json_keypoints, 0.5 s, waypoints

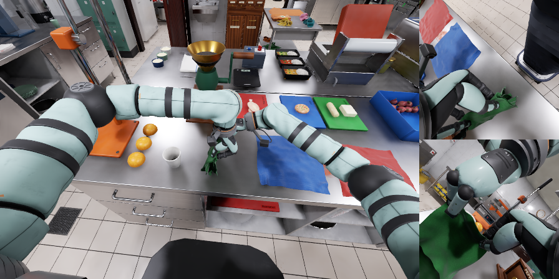R 494 21 978, -3 53 -85, -5 85 53, 0, tips 11 28 105, 16 39 104, 2 41 105. L 413 16 977, -3 53 -84, -4 84 54, 0, tips 11 -28 105, 14 -41 105, 4 -40 106. Base. Head 6 46. Camera 110 8 1425, 64 7 -77, 10 -100 -1
{"right": {"points": [497.5, -42.7, 1079.3, 494.9, 12.2, 972.2, 494.0, 29.4, 982.9], "thumb": [11.2, 27.6, 104.6], "index": [16.1, 39.4, 104.5], "middle": [2.4, 41.5, 105.4]}, "left": {"points": [415.9, -47.7, 1078.8, 412.3, 25.1, 982.9, 413.1, 7.9, 972.0], "thumb": [11.3, -27.6, 104.9], "index": [14.4, -41.0, 104.9], "middle": [3.8, -39.9, 105.6]}, "base": [0.0, 0.0, 0.000], "head": [0.098, 0.799]}

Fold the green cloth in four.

{"right": {"points": [499.1, -75.8, 1055.2, 496.4, -20.7, 948.2, 495.5, -3.8, 958.8], "thumb": [14.6, 46.6, 97.7], "index": [16.4, 28.0, 99.8], "middle": [3.8, 36.2, 103.0]}, "left": {"points": [417.5, -80.1, 1055.5, 413.8, -8.2, 958.9, 414.7, -25.2, 948.3], "thumb": [14.1, -47.1, 98.0], "index": [16.2, -30.3, 100.5], "middle": [4.1, -33.1, 101.7]}, "base": [0.0, -0.1, 0.000], "head": [0.100, 0.799]}
